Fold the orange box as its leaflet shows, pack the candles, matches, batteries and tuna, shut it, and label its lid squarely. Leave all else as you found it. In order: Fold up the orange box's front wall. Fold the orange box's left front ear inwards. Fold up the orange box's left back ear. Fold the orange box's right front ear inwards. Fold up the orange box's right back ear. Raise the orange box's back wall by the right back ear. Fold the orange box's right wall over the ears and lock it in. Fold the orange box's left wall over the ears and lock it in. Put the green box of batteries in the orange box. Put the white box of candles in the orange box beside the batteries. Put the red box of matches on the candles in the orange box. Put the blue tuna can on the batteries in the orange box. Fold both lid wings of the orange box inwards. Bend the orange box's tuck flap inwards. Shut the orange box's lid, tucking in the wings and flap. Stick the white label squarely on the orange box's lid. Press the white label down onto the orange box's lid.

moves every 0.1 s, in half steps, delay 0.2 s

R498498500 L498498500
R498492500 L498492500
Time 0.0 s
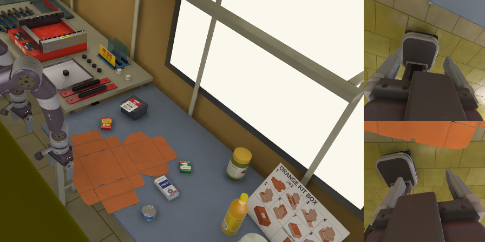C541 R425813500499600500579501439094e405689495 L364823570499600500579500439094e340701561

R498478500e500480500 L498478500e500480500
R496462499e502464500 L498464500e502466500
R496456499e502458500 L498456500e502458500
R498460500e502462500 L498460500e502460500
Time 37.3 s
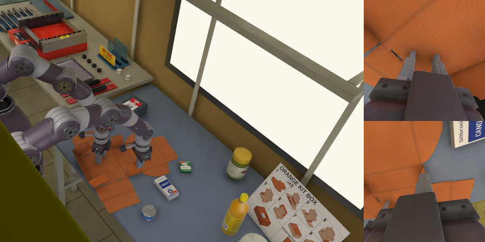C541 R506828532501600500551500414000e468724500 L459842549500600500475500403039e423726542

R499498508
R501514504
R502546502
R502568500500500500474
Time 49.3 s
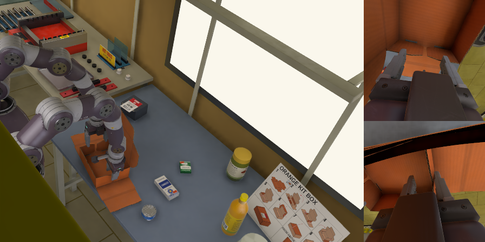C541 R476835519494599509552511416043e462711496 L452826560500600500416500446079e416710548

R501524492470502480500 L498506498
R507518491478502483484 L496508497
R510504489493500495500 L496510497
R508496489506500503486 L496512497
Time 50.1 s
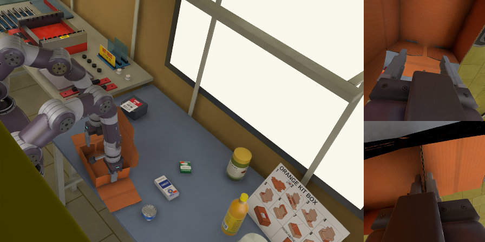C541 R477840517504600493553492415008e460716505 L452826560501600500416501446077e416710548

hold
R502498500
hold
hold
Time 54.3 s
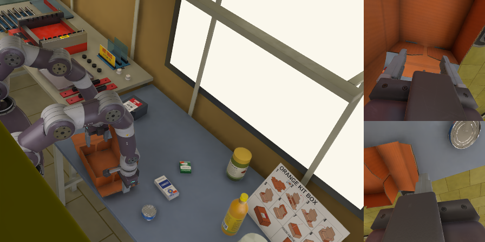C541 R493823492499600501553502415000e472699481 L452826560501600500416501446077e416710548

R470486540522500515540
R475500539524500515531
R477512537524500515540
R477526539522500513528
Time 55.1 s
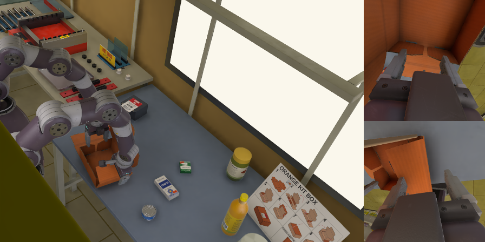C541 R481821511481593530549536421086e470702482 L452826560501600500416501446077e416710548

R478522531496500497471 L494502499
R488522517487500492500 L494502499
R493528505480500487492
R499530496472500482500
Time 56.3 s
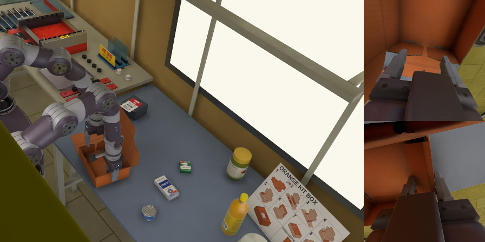C541 R476838519502600495553495415043e461713507 L452826560501600500416501446078e416710548

R508510489504500503490
R508508489505500505490 L498514498
R508506489505500505490
R508506489505500505490 L496514497
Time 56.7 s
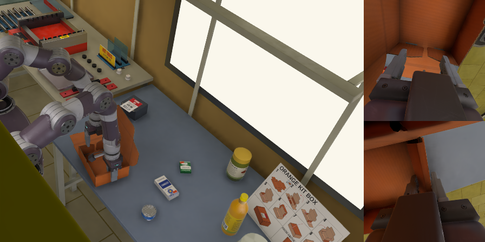C541 R476839518505600492553491416029e460714508 L452826560501600500416501446077e416710548

R507504491504500503490
R507504491498500500490
R507504493496500499490
R507504495496500499490
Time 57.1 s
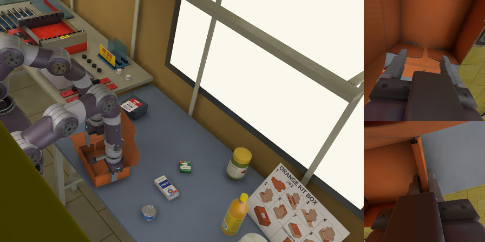C541 R476839517501600500553499415020e464713505 L452826560501600500416501446077e416710548

R507504495494500497491
R507504495494500497492
R507506495496500497492
R505506495496498497492
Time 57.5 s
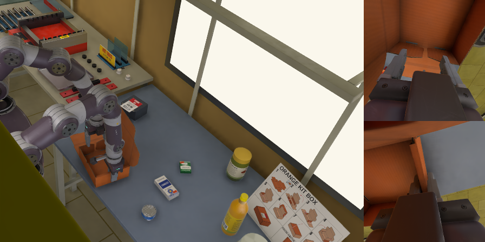C541 R477839517500600500553500415016e464713504 L452826560501600501416501446077e416710548

hold
hold
R504504497496500499500
R504502497498500502500
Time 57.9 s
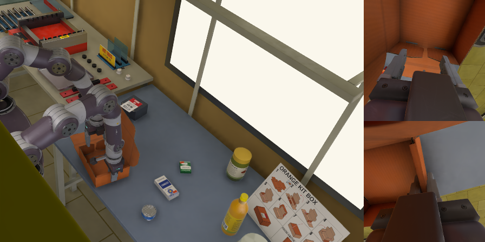C541 R477839517501600500553500415014e464713504 L452826560501600501416501446077e416710548

R504500497500500502500
R504498499502500502500
R502496498
hold
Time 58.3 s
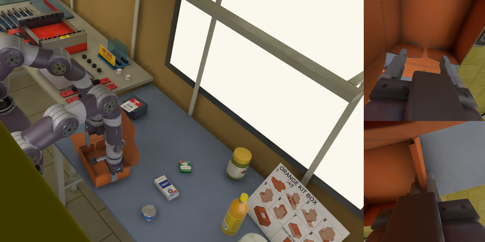C541 R477839517500600500553500415013e464713504 L452826560501600501416501445077e416710548

hold
hold
R500500498494500497500
R503500496487500492500
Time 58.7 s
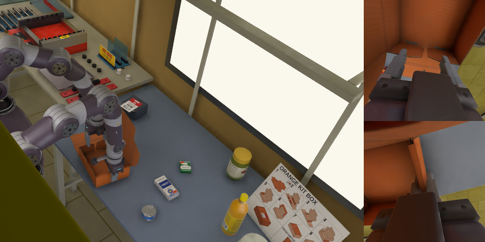C541 R477838517500600501553501415013e464713504 L452826560501600501416501445077e416710548

R503502494483502492500
R503502494483502490500
R503502496487500492500
hold
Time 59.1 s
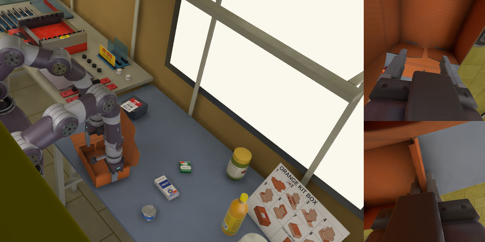C541 R477839516503600495553494415014e463714506 L452826560501600501416501445077e416710548

R502502500
hold
R502504500496500499500
R497512506505500505500
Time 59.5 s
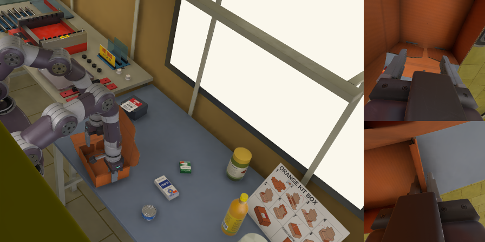C541 R477839516506599492553490416014e461714507 L452826560501600501416501446077e416710548

R494520511515498510500
R496524512515498510500
R499522508507498507500
R499520506500498500500
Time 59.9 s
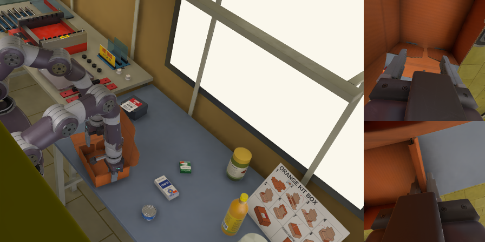C541 R477839517501600499553498415013e464714505 L452826560501600501416501446077e416710548

R499518504494500497500
R500516502487500492500
R502514500480500487523 L496512501
R502506500480500487500 L496500501
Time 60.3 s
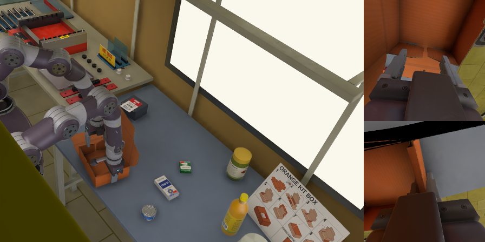C541 R477841517501600499553499415013e464716505 L452826560501600501416501446076e416710548

R503488504491498493500 L496482501
R500456502504500501500 L496466499
R496426499511500506500 L496460497500498500493
R496416499515500510500 L489478507500486500500
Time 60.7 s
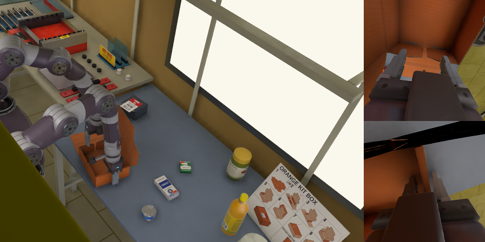C541 R477841517507599489554487417036e460717508 L452825560500600500416500446078e415709548

R496420501515500510486 L483500520500472500492
R497450504509500507500 L480510528500466500500
R497486506503500504465 L480512530500464500493
R496506503500500502500 L480512530500462500500
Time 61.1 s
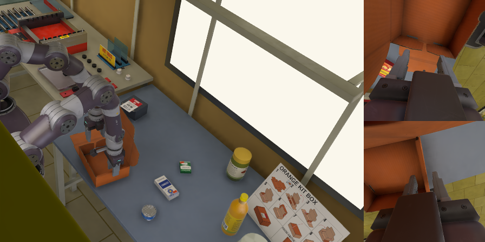C541 R477825518501600499554498416035e460701502 L450820562500600500422500437064e413705549

R498514500 L480510528500462500493
R498518498 L480510528500464500500
R498518498 L478510527502464500493
R498520498 L478512527502464500500
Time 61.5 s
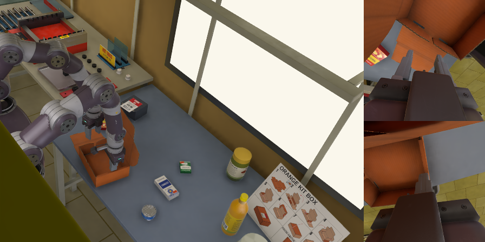C541 R477825519499600500554500416000e461701502 L446823569500600500443500418050e412706553

R498526498 L480512528500464500493
R498528498 L482512530500464500500
R499528496 L484512528500464500493
R499524496 L484512528500464500500
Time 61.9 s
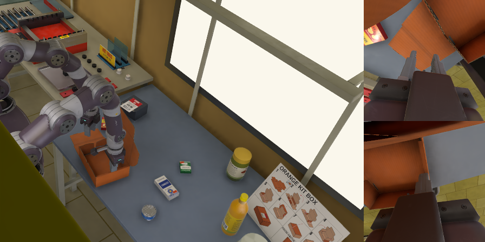C541 R477826519500600500554500416000e461702502 L441825575500600500469500405036e410708558

R499518496 L484510530502464500493
L482510530502464502500
L482510528500464502493
L482510528500464500500
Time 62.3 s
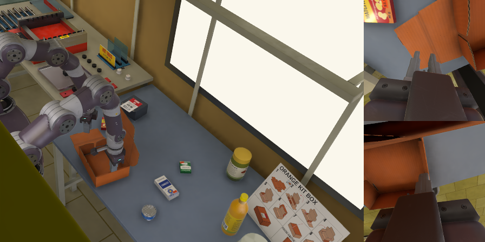C541 R477826519500600500554500416000e461702502 L437828582501600500496500400022e409710562

L482510528500464500494
L480510528500464500500
L480512528502464500492
L482518528502464500500
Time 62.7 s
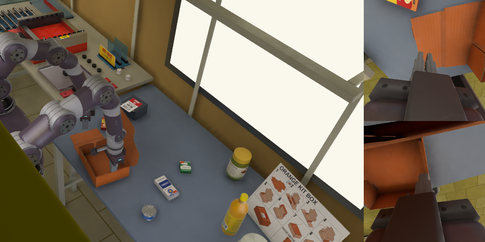C541 R477826519500600500554500416000e461702502 L433831588500600499524499403008e407713567

L482526526500466500500
L488536517500478500500
L495546505502490500500
L500538502
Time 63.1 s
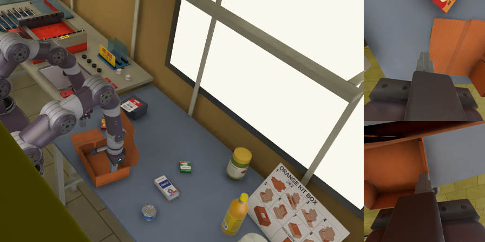C541 R477826519500600500554500416000e461702502 L428835594500600500550500413000e405716572

L502522500
L502508498500500500500
hold
hold
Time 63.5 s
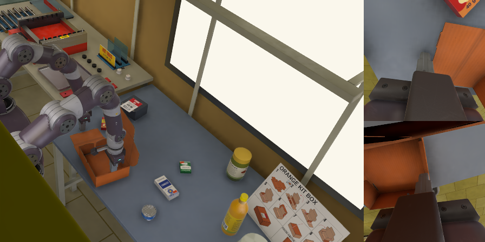C541 R477826519500600500554500416000e461702502 L428843596500600500554500416000e406723574

L508502487
L515500478
L513500481
hold
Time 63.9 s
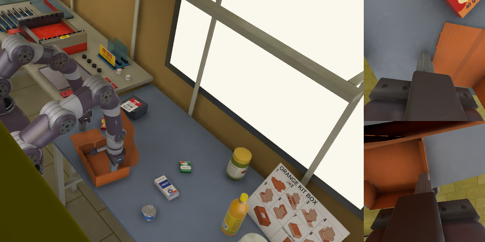C541 R477826519500600500554500416000e461702502 L428843595500600500554500416000e406723573

hold
L503494494
L503488494
L505480493
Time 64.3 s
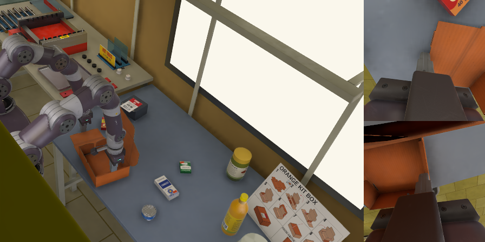C541 R477826519500600500554500416000e461702502 L429843593500600500554500416000e407723572

L507472491
L510462485e492472485
L513454481
L515446476
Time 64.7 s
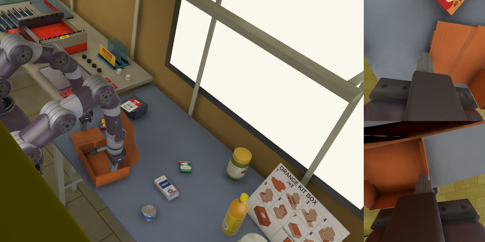C541 R477826519500600500554500416000e461702502 L430839593500600501554501416000e407720571

L520442470
L525440463496500497500
L528440455494500497500
R497518496 L533448450491500495500
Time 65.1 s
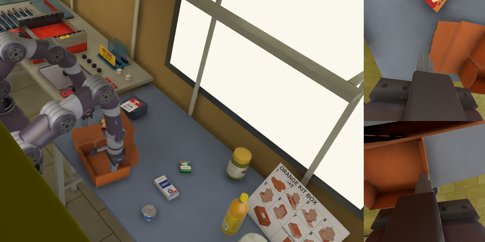C541 R477826519500600500554500416000e461702502 L432828589500600501554501416000e406710566

L535456446485500490528
L531470452480500487500
L526486459476500485540
L525502463476500485529
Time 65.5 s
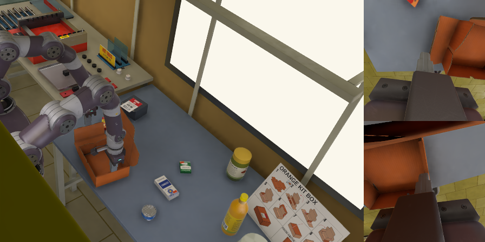C541 R477826519500600500554500416000e461702502 L439817579504600494553493416002e405701560

L525514463476500485540
L525526463478500485528
L528534459481500487505
L528538453489500492500
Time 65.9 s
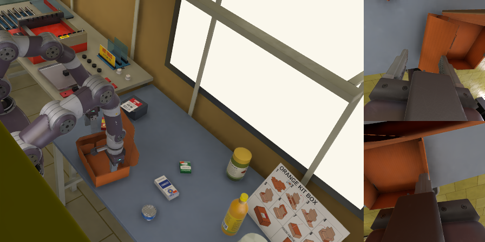C541 R477826519500600500554500416000e461702502 L444816570514596477552473419081e404704561

L531538452496500497470
L526530457
L521522466504500503472
L511524481513500508500
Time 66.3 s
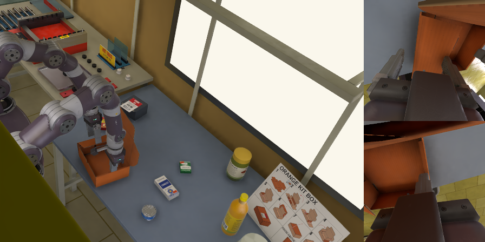C541 R477826519500600500554500416000e461702502 L450824561520593468550462422082e408712560

L503528494522500513492
L498530502526500518500
L495532505530500520496
L495530505534500521500
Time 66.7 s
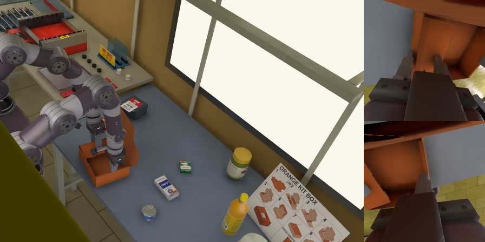C541 R477826519500600500554500416000e461702502 L453830556515596477552472419047e413714555

L496526503534500521500
Re506514503 L495526505532500520500e526530459
L495524509530500518484
L494512511
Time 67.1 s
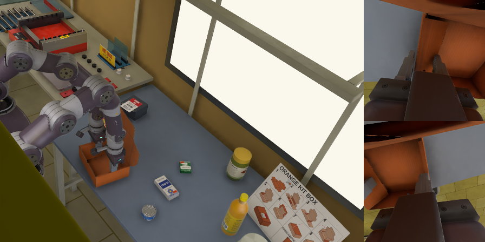C541 R477826519500600500554500416000e461702502 L452836557500600500554500416043e423716548

R496518497 L497504508502500500490
L495502507494500497490
L497500510493498495490
L497498508491498495490
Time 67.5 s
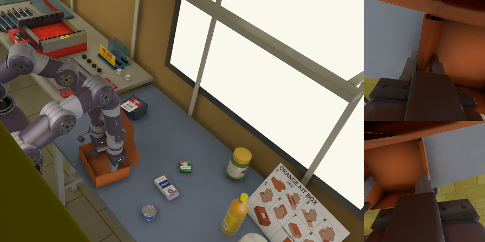C541 R477826519500600500554500416000e461702502 L451838559494599510553512416032e424719545

L497496510493500495490
L497496508498500498490
L497498506502498500490
L497500506504498501491
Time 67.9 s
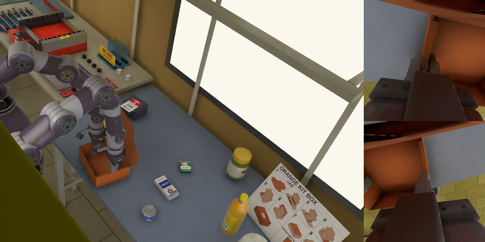C541 R477826519500600500554500416000e461702502 L451838560499600502553502415020e423718549

L497500506504500501492
L497498504504500503493
L497498504504498503493
L497498504502498502493
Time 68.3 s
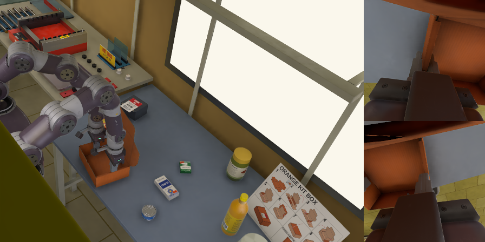C541 R477826519500600500554500416000e461702502 L451838560500600501553501415014e423717550

hold
hold
R496482497
R499454490
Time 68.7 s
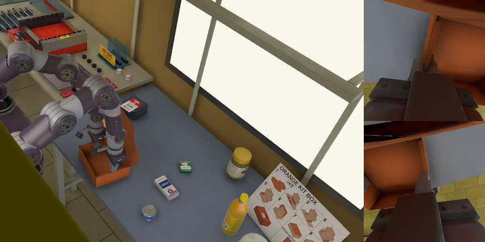C541 R477826519500600500554500416000e461702502 L451838560499600501554501416013e422717550

R522460458
R546482423 L498498500502500500500
R557496409
R554500412500502498522 L500498498502500500500
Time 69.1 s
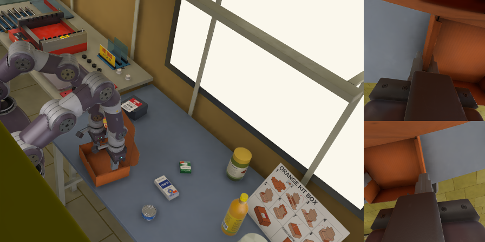C541 R479820515500600500554500416000e461696498 L450838561499600501554502416013e422717550

R536504442498514498500
R515506476498524500538
R507506493498528500500
R505508493500530500522
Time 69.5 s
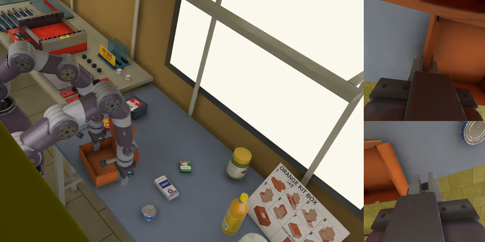C541 R490820498500600501550501413022e470696486 L451837560499600502554502416012e422717550

R505508493500530500500
R505508493500530500521
R505506493500530498500
R503506494500528498500
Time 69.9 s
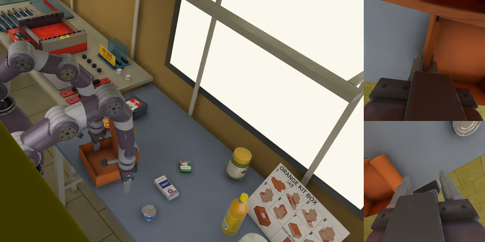C541 R491822496499600500529500404065e471697485 L451837560499600502554502416012e422717550

R501504496500518500500
hold
hold
hold
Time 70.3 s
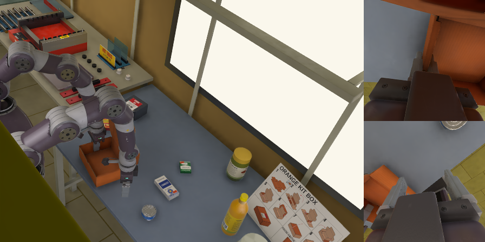C541 R492823495500600500510500401086e473699484 L451837560499600502554502416012e422717550

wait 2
R496496499
hold
R496498499
hold
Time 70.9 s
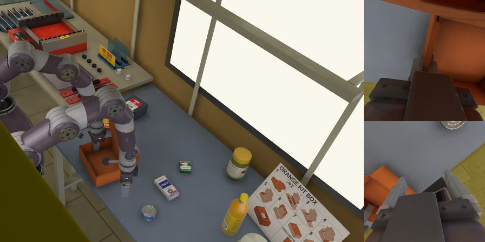C541 R492823495500600500510500401086e472699484 L451837560499600502554502416012e422717550

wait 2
B505501500
B516503500
B528506500
B538508500
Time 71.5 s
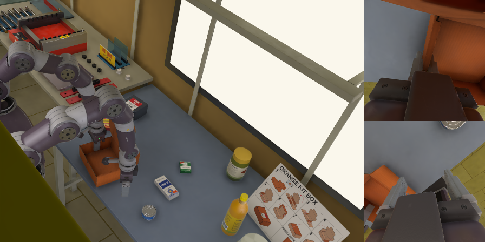C541 R492822496500600500510500401086e473698485 L451837561499600502554503416012e423717550

R503502504 B546509500
B553511501
B557512501
B559512500
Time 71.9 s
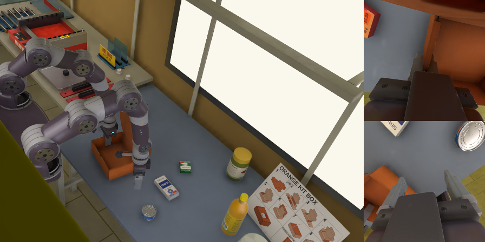C541 R506823509500600500510500401086e485699496 L465837574499600502554502416012e435717561

B556511500
B553511500
B546509500
B538507500
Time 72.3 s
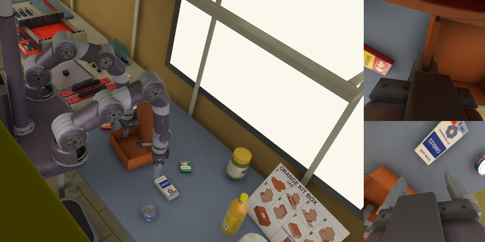C541 R526823527500600500511500401086e504699514 L484838592499600502554502416012e454717579

B527505500
B516504500
hold
hold
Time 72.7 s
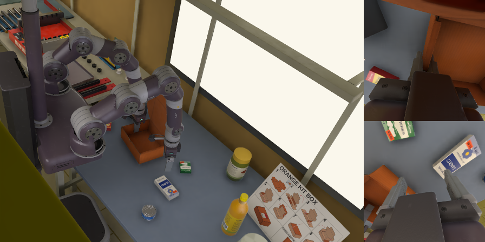C541 R537823537500600500511500401086e516698525 L496838602499600502554502416013e466717591

hold
hold
hold
hold
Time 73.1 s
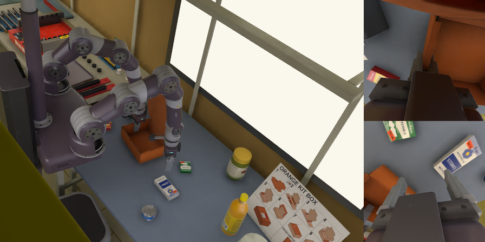C541 R536823537500600500511500401086e517698526 L495837602499600502554502416012e467717592

hold
hold
R504456503 L496500499507500505500
R509416505 L496504501513500510500
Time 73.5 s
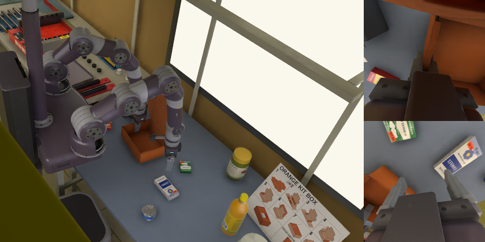C541 R537823537500600500511500401086e517699527 L496837603499600502554502416012e467717592

R511402506 L496510499506498503500
R513402508 L498516498493500495500
R517404510 L498520498489500492500
R522408513 L496524499493498495500
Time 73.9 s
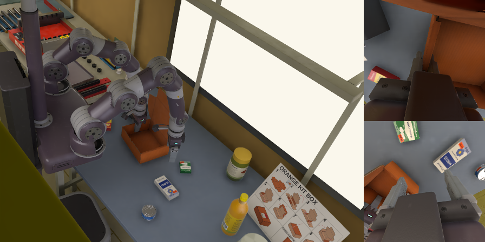C541 R539806539500600501511501401086e512688524 L496838602498600504554504416013e468718591

R541422524 L496524501498500500500
R558444534 L494524501505500505500
R567488539 L492524503515500512500
R566530537 L491522505520500517523
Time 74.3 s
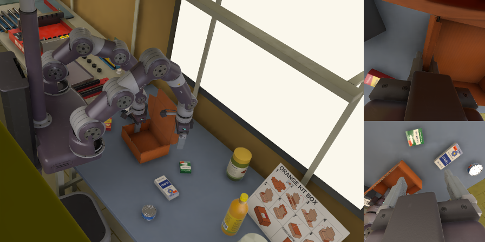C541 R546788542500600501511501401086e506678520 L496839602501600500554500416013e468718593

R545564524 L491512505517498512500
R524584513500500498500 L496496501
R507592505 L498452498498500498500
R496594499 L497424496489502492500
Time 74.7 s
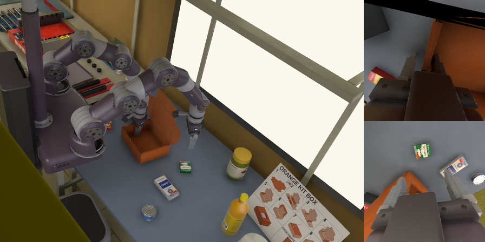C541 R558797549499600500511500401086e513689524 L495841603493599510554512417037e469721589

R496594499 L499416496485502490500
R498590500 L501422496485500492486
R498556500 L503454496
R498518500 L503488496496500499477
